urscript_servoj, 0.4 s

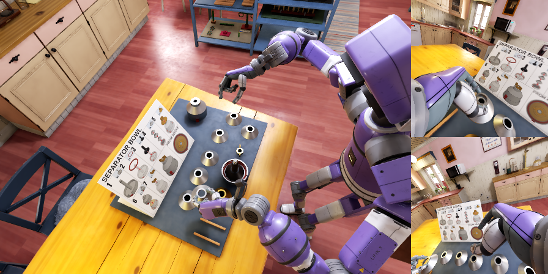R joints 85 74 -44 131 62 -64 107, 493 -194 1226, 39 68 -62, 87 -50 0, 26, tips 15 18 124, 15 75 126, 7 44 74, -10 40 66. L joints 66 44 -45 108 34 -57 97, 608 119 1071, 36 -68 -64, -88 -47 0, 20, tips 15 -22 124, 15 -70 125, 7 -44 66, -10 -42 58. Torso joints 482. Base. Camera 536 397 1874, 6 -55 -84, -100 2 -8
servoj([1.4754, 1.2957, -0.7631, 2.2899, 1.0736, -1.1134, 1.8603]) # right
rq_move(187) # right
set_thumb([0.015, 0.018, 0.124]) # right
set_index([0.015, 0.075, 0.126]) # right
set_middle([0.007, 0.044, 0.074]) # right
set_ring([-0.010, 0.040, 0.066]) # right
servoj([1.1562, 0.7688, -0.7821, 1.8772, 0.5969, -1.0022, 1.6914]) # left
rq_move(202) # left
set_thumb([0.015, -0.022, 0.124]) # left
set_index([0.015, -0.070, 0.125]) # left
set_middle([0.007, -0.044, 0.066]) # left
set_ring([-0.010, -0.042, 0.058]) # left
set_torso([0.482])
set_base([0.000, 0.000, 0.0000])

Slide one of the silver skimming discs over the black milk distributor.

rq_move(186) # right
set_ring([-0.010, 0.040, 0.065]) # right
servoj([1.1671, 0.6968, -0.8067, 2.1517, 0.4787, -1.2862, 1.8703]) # left
rq_move(241) # left
set_thumb([0.016, -0.029, 0.123]) # left
set_index([0.016, -0.064, 0.124]) # left
set_ring([-0.010, -0.042, 0.059]) # left
set_base([0.000, 0.000, 0.0001])
